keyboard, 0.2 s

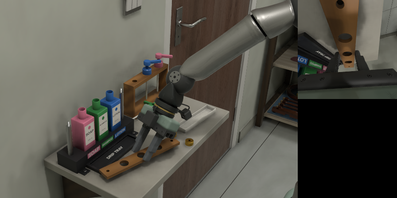R -5 710 943, -44 82 -36, 63 0 -77, 37. Camera 742, 1 50 87, 100 -2 0

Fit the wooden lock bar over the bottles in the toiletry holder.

> a6 r32 w3 q1 x9
